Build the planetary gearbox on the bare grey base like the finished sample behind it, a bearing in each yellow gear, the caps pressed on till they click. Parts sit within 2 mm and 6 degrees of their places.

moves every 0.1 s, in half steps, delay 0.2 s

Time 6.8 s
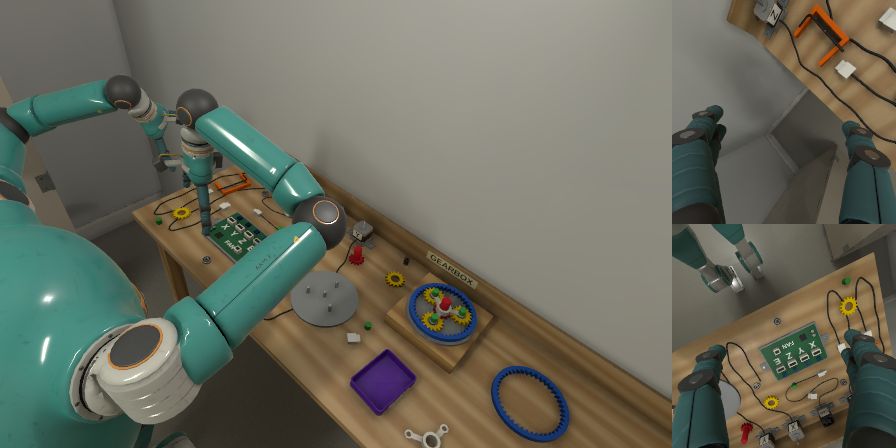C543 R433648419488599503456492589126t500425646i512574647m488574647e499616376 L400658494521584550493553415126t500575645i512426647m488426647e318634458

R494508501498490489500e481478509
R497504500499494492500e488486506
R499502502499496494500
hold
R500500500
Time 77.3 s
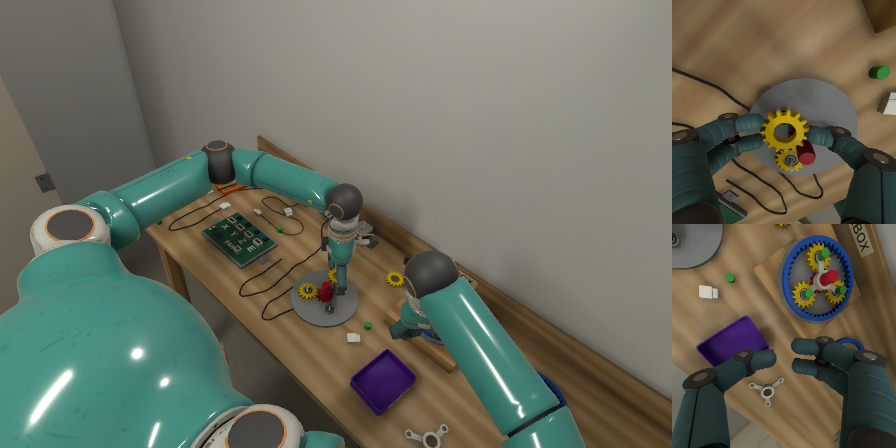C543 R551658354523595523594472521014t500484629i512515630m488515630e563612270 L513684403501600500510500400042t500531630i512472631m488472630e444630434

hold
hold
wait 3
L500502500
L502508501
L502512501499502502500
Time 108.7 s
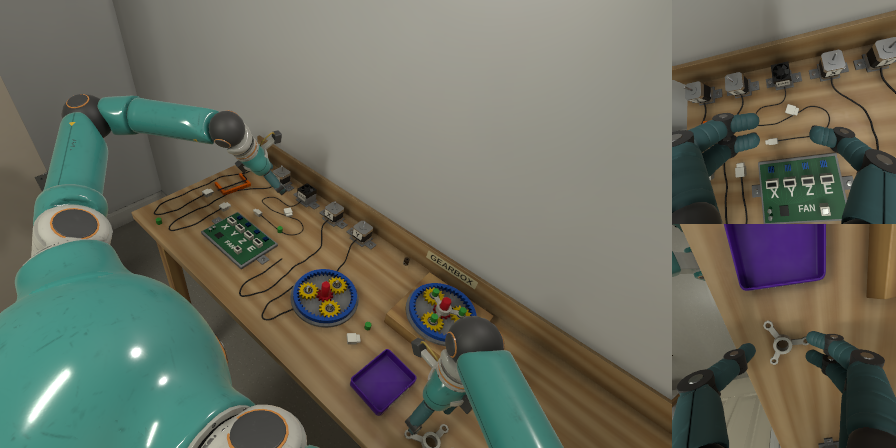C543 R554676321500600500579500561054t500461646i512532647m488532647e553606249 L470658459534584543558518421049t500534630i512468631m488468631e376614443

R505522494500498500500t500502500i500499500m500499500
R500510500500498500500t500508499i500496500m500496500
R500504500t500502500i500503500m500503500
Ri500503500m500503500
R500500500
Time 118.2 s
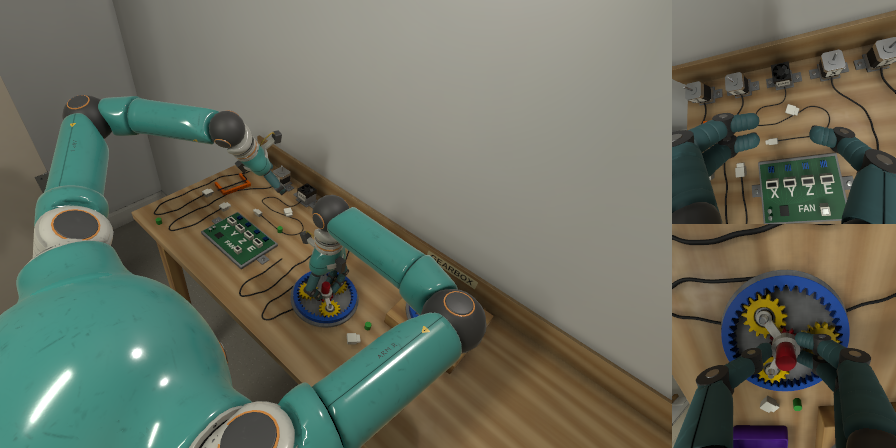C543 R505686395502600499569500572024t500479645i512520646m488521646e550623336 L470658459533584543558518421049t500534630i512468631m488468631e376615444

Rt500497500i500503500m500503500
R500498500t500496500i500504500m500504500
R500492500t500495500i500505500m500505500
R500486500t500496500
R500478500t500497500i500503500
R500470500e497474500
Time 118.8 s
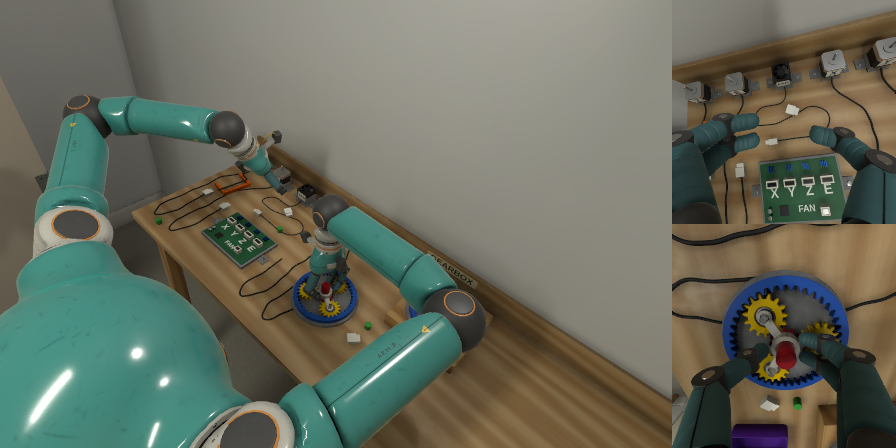C543 R505685395502600499569500572034t500474645i512525646m488525646e550622336 L470658459533584543558518421049t500534630i512468631m488468631e376615444

R500462500e500474497
R502460501e498480499
R500472500e498484499
R500484500
hold
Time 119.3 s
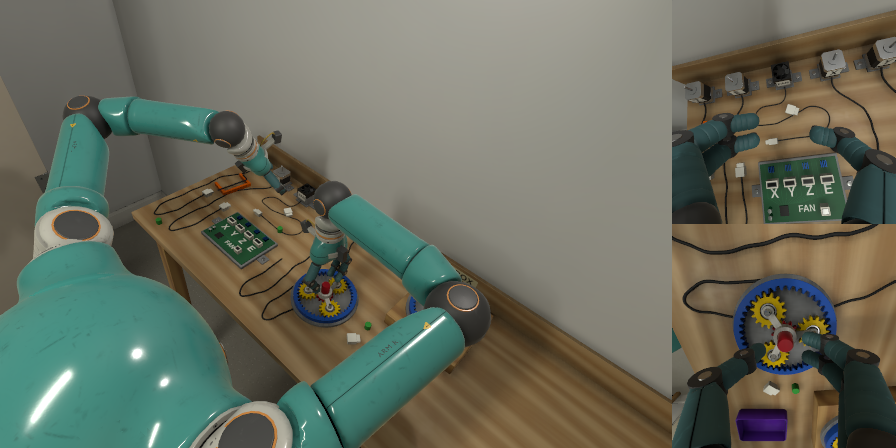C543 R505676395502600499569500572039t500471645i512528646m488528646e550617336 L470658459533584543558518421049t500534630i512468631m488468631e376615444

hold
hold
R506496495504494498500t500505500i500495500m500495500
R513490489510486497500
R525488479515478496500
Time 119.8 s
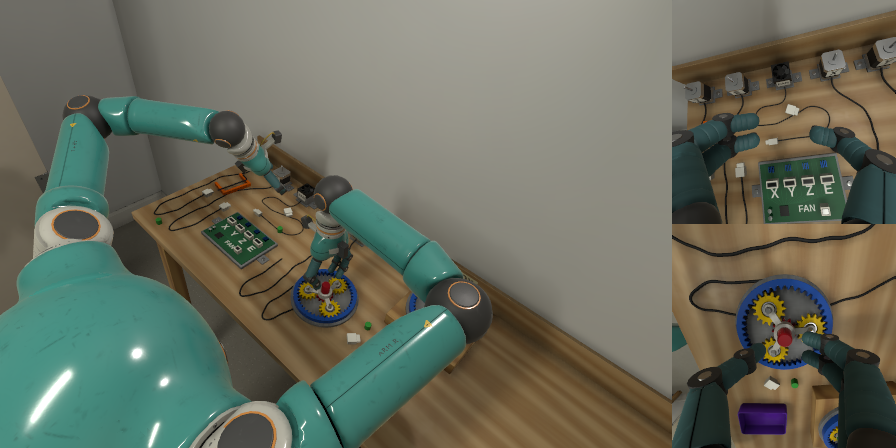C543 R506674395502600499569499573039t500471645i512528646m488528646e550616335 L470658459533584543558518421049t500534630i512468631m488468631e376615444

R539492469520470492500i500499500m500499500
R550496462523464489500t500504499i500498499m500497499
R555498458519458487500t500502500i500497500m500497500
R558504458505456489500t500503499
R559512459490456493500t500508498i500494499m500494499
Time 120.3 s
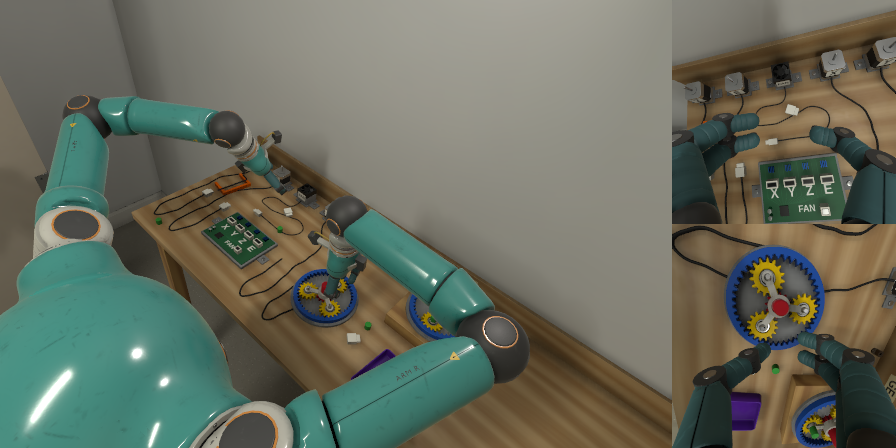C543 R515672387506598517546482587028t500477645i512523646m488522646e558615322 L470658459534584543558518421049t500534630i512468631m488468631e376615444

R553526464478456499500t500501500i500499500m500499500
R545538471473458503500t500505499i500497499m500496499
R530540482478466504500t500496502i500502501m500502501
R516536492485474504500e499512509
R504526498490482503500
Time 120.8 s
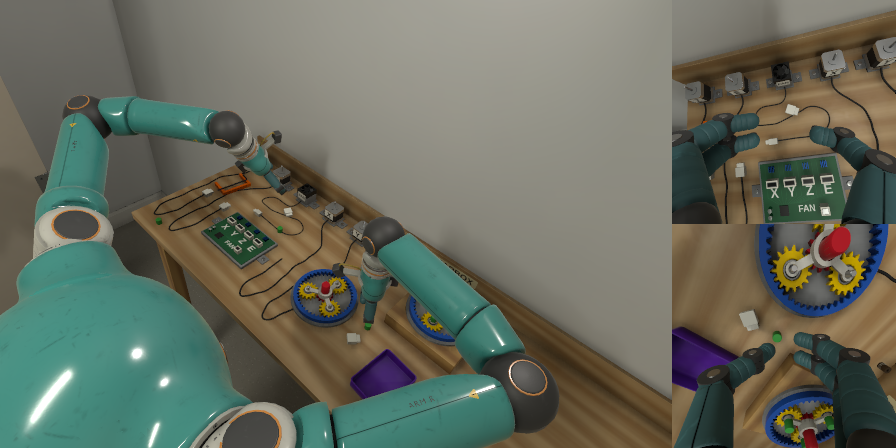C543 R529678378502600507508493599018t500482644i512518646m488518646e563618308 L470658459533584543558518421049t500534630i512468631m488468631e376615444

R500516500493490503500
hold
hold
hold
hold
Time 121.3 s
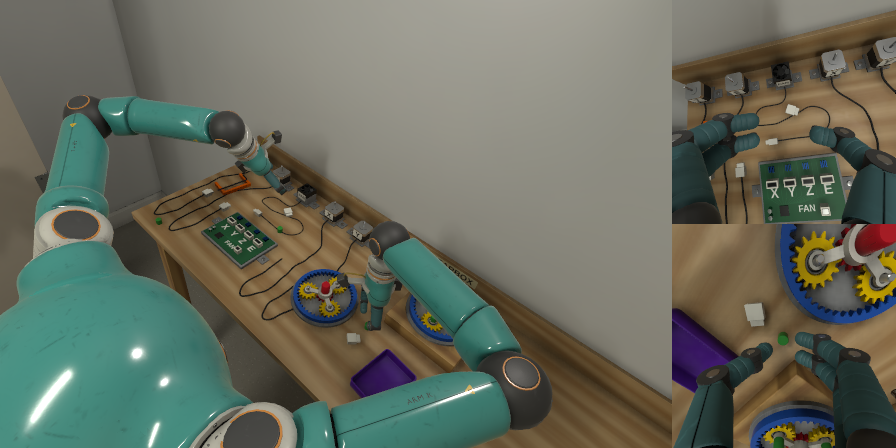C543 R530683377500600500496500600024t500479646i512520647m488520647e563620310 L470658459533584543558518421049t500534630i512468631m488468631e376615444

hold
R500506500
R501514498
R500518497
R498520499
R500520500
R500516500
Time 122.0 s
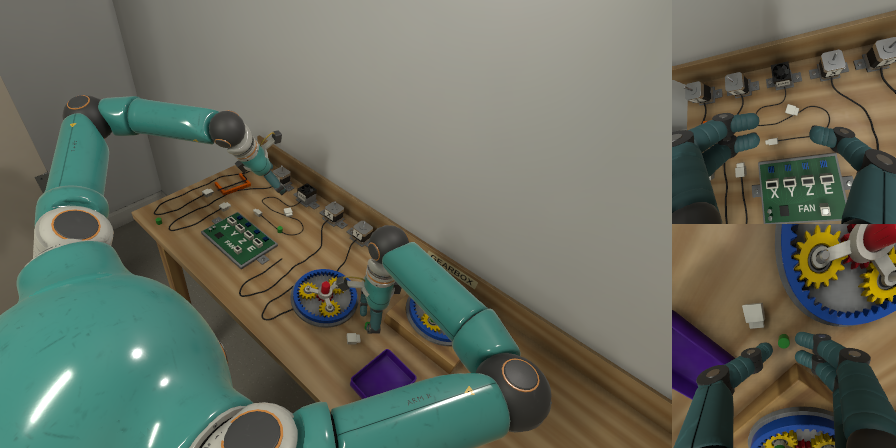C543 R530686377500600500496500600024t500479646i512520647m488520647e563621309 L470658459533584543558518421049t500534630i512468631m488468631e376615444

R500512500
R500508500
hold
hold
hold
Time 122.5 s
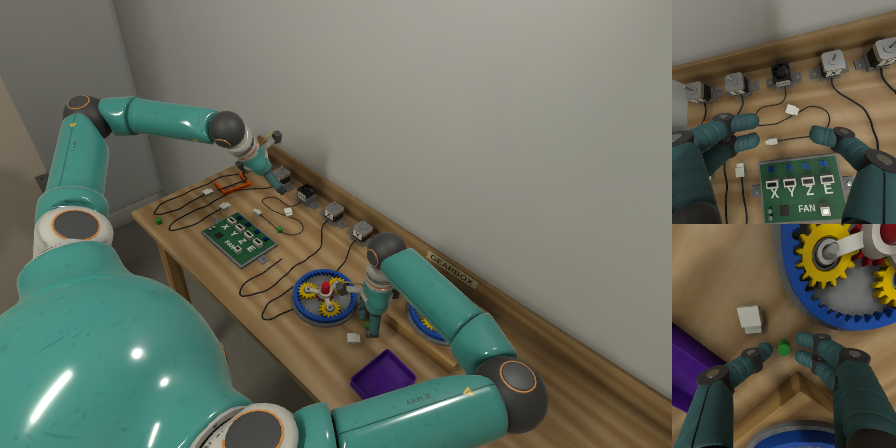C543 R530690377500600500496500600024t500479646i512520647m488520647e564624310 L470658459533584543558518421049t500534630i512468631m488468631e376615444

Rt500506500i500495500m500495500
R497500500
Rt500506500i500495500m500495500
Rt500506500i500495500m500495500
Rt500506500i500495500m500495500
Rt500506500i500495500m500495500
Rt500501500i500495500m500499500
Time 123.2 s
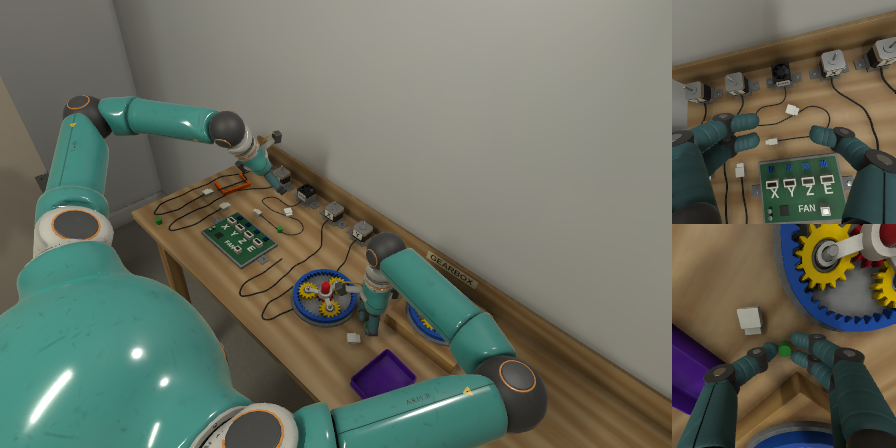C543 R530690377500600500496500600012t500485646i512515647m488515647e563624310 L470658459533584543558518421049t500534630i512468631m488468631e376615444

Ri500495500
Ri500495500
Ri500494499
Rt500506498i500498499m500496499
Rt500509496i500498498m500494498
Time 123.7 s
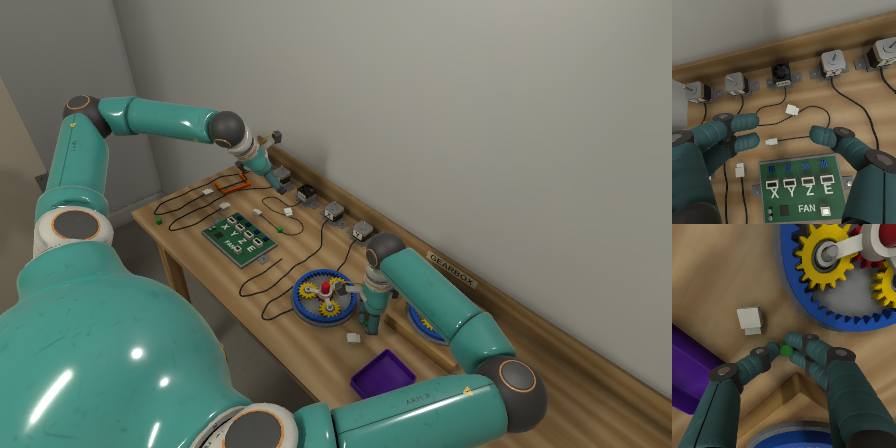C543 R530690377500600500496500600006t500487646i512509647m488513647e563624310 L470658459533584543558518421049t500534630i512468631m488468631e376615444

hold
Rt500508497i500496498m500493498
Rt500507498
hold
hold
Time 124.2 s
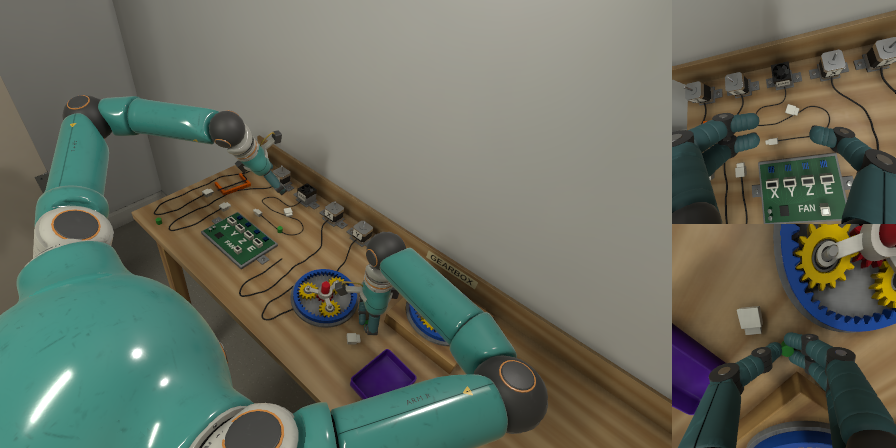C543 R530690377500600500496500600003t500490645i512508646m488513647e563624310 L470658459533584543558518421049t500534630i512468631m488468631e376615444

R500498500t500507497m500492497
R500492500
R500484500
R500476500501500498500t500508497
R494456501511504495500
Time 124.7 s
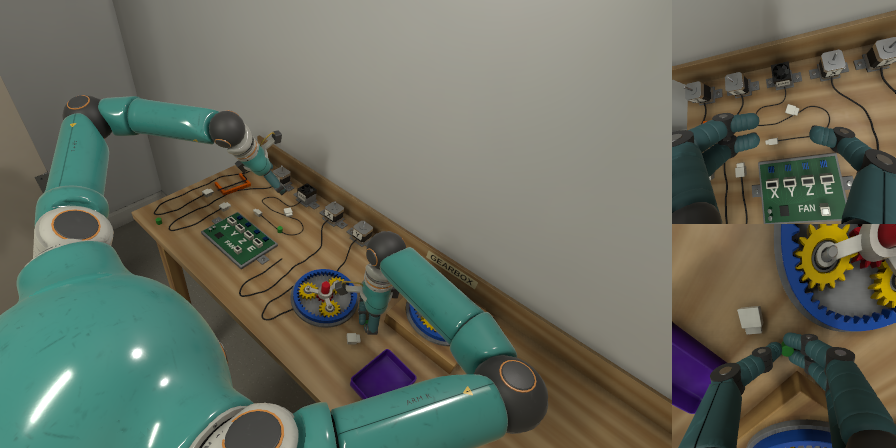C543 R530689377500600500496500600003t500490646i512508646m488512647e563623310 L470658459533584543558518421049t500534630i512468631m488468631e376615444

R485438507521510491500i500495498
R463434520531512491500m500491496e496462495
R440442536536514491500t500508496
R425460547527514497500
R416480555513514507500
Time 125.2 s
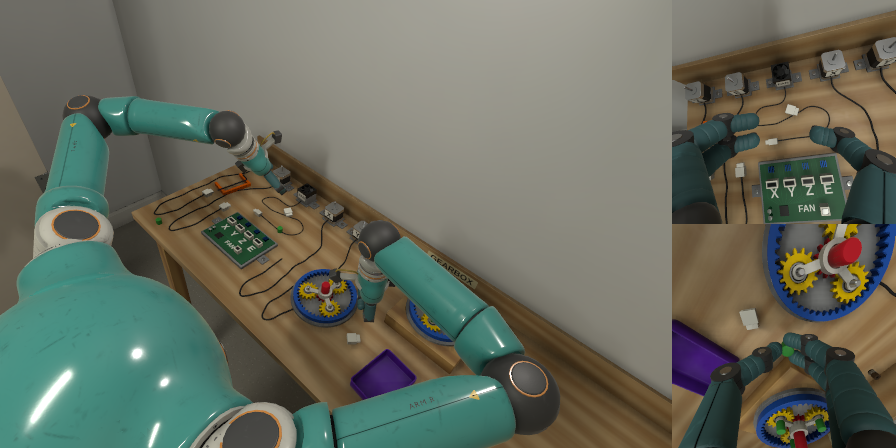C543 R526676379506599515502485599003t500490646i512507646m488512647e563617307 L470658459534584543558518421049t500534630i512468631m488468631e376615444

R415500560491514513500
R420514556472514515500
R438524544467512511500
R459530530474510509500
R479526515482506504500e474510536
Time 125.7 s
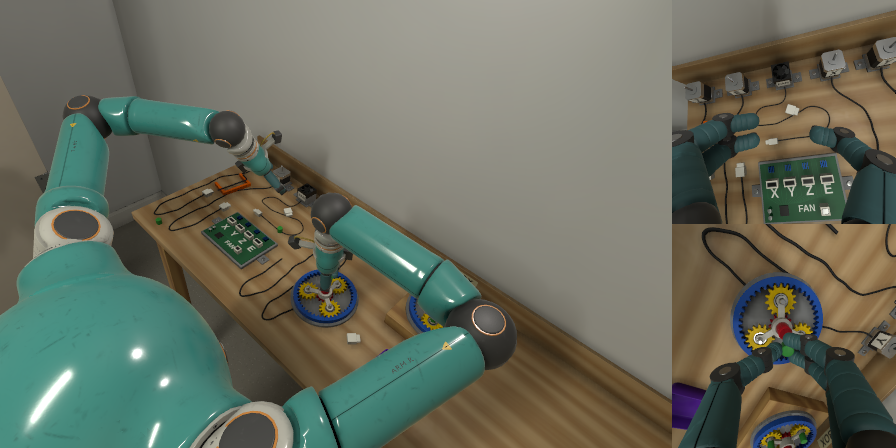C543 R504672393503599516516484597002t500490645i512507646m488512647e554616330 L470658459533584543558518421049t500534630i512468631m488468631e376615444

R494520505489502502500e487506518
R499512502e496504505
hold
hold
R500502500
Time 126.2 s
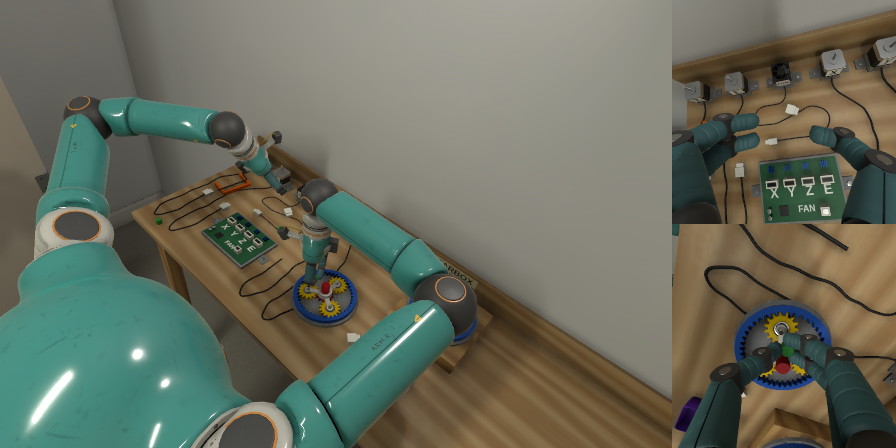C543 R498678397500600500522500598002t500490645i512507646m488512647e547619340 L470658459533584543558518421049t500534630i512468631m488468631e376615444

R500500500500502500500
R500500500
hold
hold
hold
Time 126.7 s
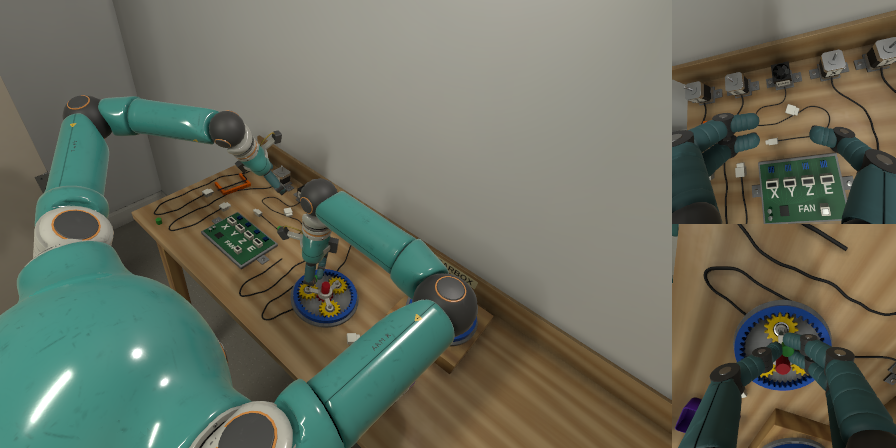C543 R498678397500600500522500597002t500490645i512507646m488512647e547619340 L470658459533584543558518421049t500534630i512468631m488468631e376615444

R494504498
R489508495
R487510493498500499500
R488510496
R492512497
R497512498
R498510499
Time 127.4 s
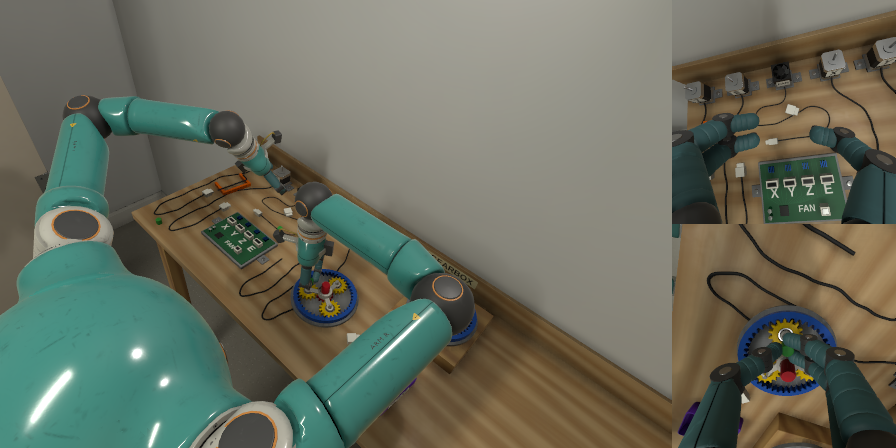C543 R496680396501600500522500597002t500490645i512507646m488512647e546620341 L470658459533584543558518421049t500534630i512468631m488468631e376615444

R497508500
R499508502
R500508500
R501510498
hold
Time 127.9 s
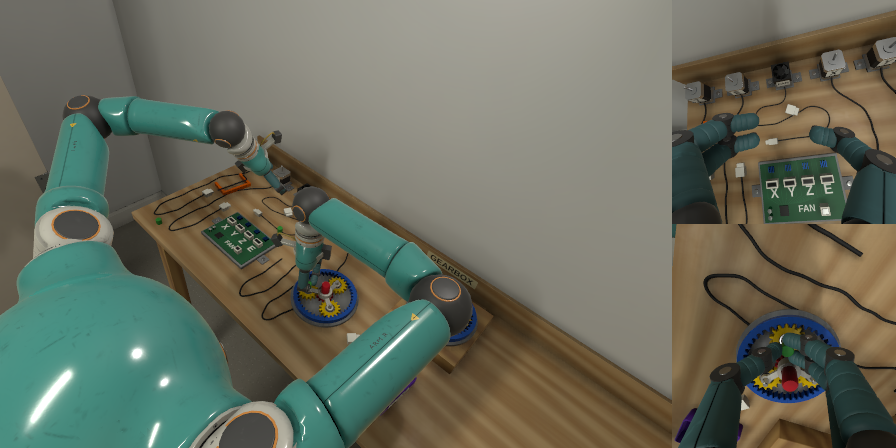C543 R495683396501600500522500597002t500490645i512507646m488512647e546621341 L470658459533584543558518421049t500534630i512468631m488468631e376615444

R500502500m500490496
hold
hold
Rt500506498i500497499m500492497
Rt500502499i500499500m500497499
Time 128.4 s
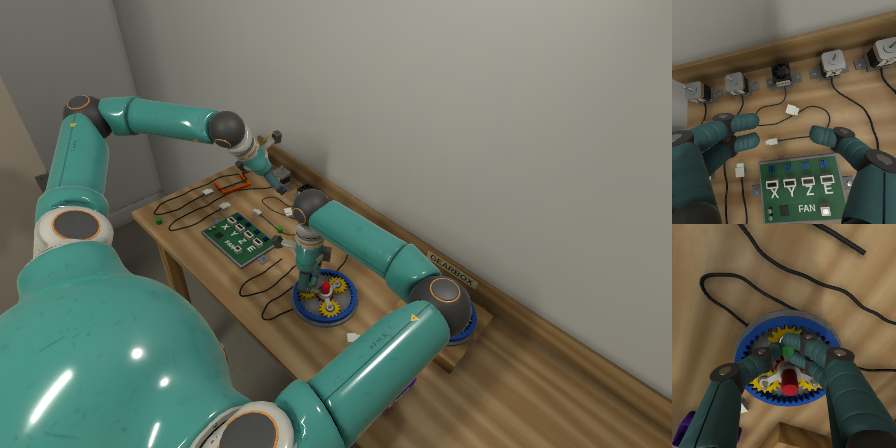C543 R495684396501600500522500597002t500490645i512507646m488512647e546622341 L470658459533584543558518421049t500534630i512468631m488468631e376615444

Rt500499500i500501500m500501500
Rt500498500i500502500m500502500
Rt500497500i500503500m500503500
Rt500496500i500505500m500504500
Rt500493500i500511500m500507500
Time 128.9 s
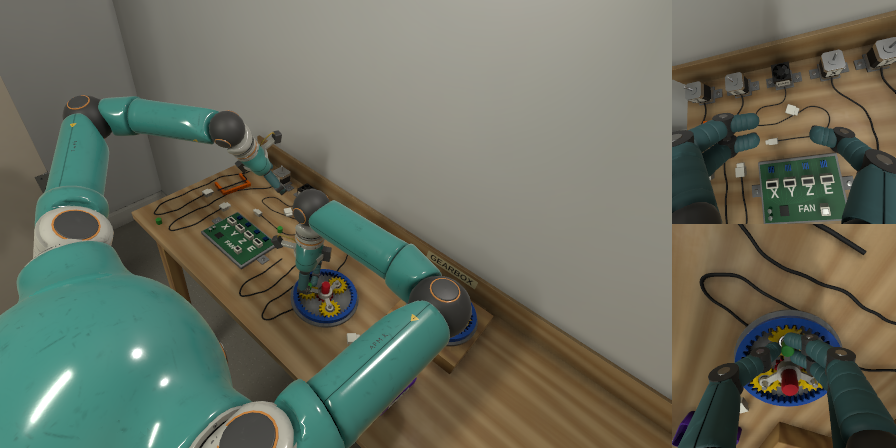C543 R495684396501600500522500597006t500488646i512508646m488515647e546622341 L470658459533584543558518421049t500534630i512468631m488468631e376615444

Ri500512500m500507499
Ri500507501m500502500
Rt500498500i500502501m500499500
Ri500499500m500497500
R500492500
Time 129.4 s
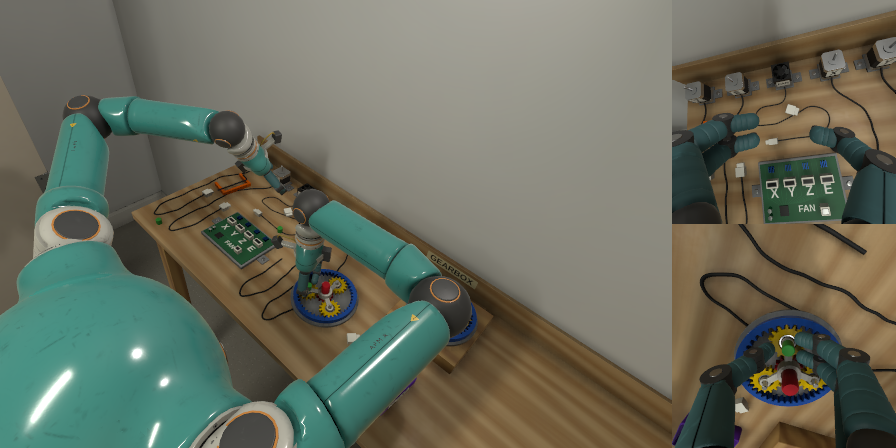C543 R495684396501600500522500597022t500481646i512520647m488521647e546622341 L470658459533584543558518421049t500534630i512468631m488468631e376615444

R500484503
R501482506
R503486510
R504492518
R506498526
R506500526
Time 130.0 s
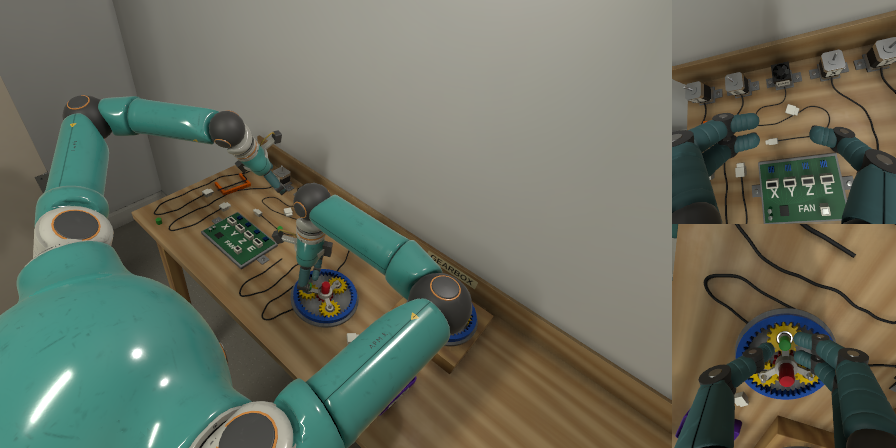C543 R496680397501600500522500597021t500481646i512519646m488519647e546620342 L470658459533584543558518421049t500534630i512468631m488468631e376615444

R504502518
R503502510
hold
hold
hold
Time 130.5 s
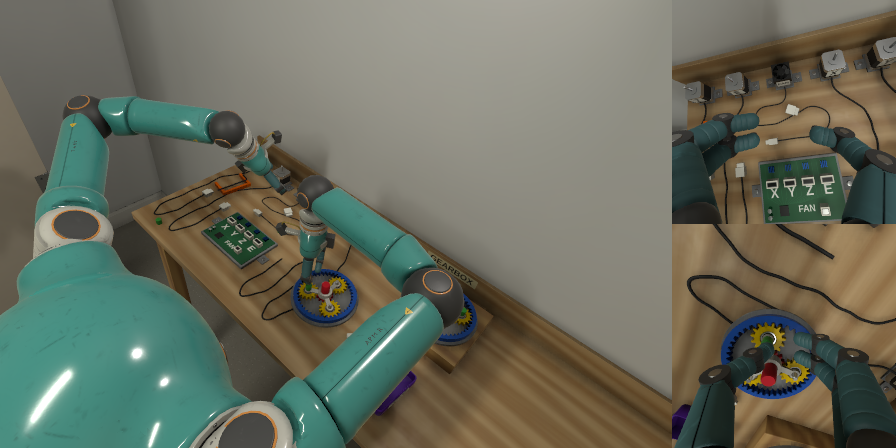C543 R497680403501600500522500597021t500481646i512519646m488519647e543621344 L470658459533584543558518421049t500534630i512468631m488468631e376615444

hold
R500502500
R500510500
R500516500
R502522501
R500528503
R500532503t500498501
